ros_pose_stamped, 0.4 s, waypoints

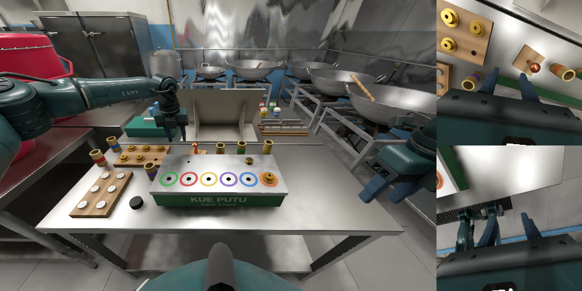R 296 -341 195, 0 0 -100, 0 -100 0, 50. L 592 172 131, 9 1 -100, 12 -99 1, 44. Base. Head 1 38. Camera 115 1 469, 79 1 -62, 1 -100 0
right_pose: {position: {x: 0.2960, y: -0.3406, z: 0.1946}, orientation: {x: -1.000, y: 0.000, z: 0.002, w: 0.000}}
right_gripper: {position: 0.0499}
left_pose: {position: {x: 0.5922, y: 0.1721, z: 0.1313}, orientation: {x: -0.997, y: -0.059, z: -0.044, w: 0.000}}
left_gripper: {position: 0.0440}
base: {forward: 0.0000, left: 0.0000, turn_left: 0.000}
head: {pan: 0.013, tilt: 0.664}

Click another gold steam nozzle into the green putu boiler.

right_pose: {position: {x: 0.2962, y: -0.3407, z: 0.1946}, orientation: {x: -1.000, y: 0.000, z: 0.003, w: 0.000}}
left_pose: {position: {x: 0.6496, y: 0.2786, z: 0.0893}, orientation: {x: -0.995, y: -0.083, z: -0.060, w: 0.006}}
